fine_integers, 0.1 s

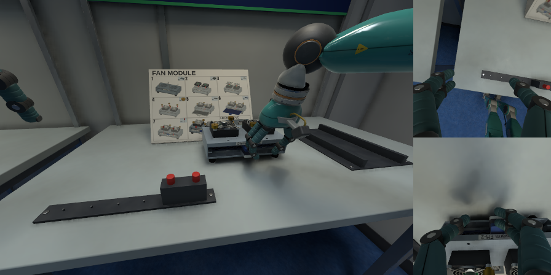R 533 -142 58, 24 4 -97, -19 98 0, 43, tips 0 -31 145, 12 29 147, -12 30 147. L 372 335 196, 28 7 -96, 30 -96 1, 98, tips 0 58 146, 12 -57 147, -12 -57 146. Base. Head 3 25. Camera 199 4 250, 91 4 -42, 4 -100 0
53279,-14227,5755,-2757,28848,317,4308,0,-3051,14533,1152,2929,14664,-1151,3006,14669,37178,33525,19601,-30429,-4621,-4455,9812,0,5826,14554,1151,-5696,14657,-1151,-5695,14646,0,0,0,440,4361

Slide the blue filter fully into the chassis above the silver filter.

51886,-14503,6106,-2676,28835,309,4331,0,-3049,14499,1152,2961,14622,-1152,3010,14650,37203,33526,19592,-30429,-4621,-4451,9911,0,5884,14536,1152,-5759,14637,-1152,-5766,14627,11,-9,-1,421,4361
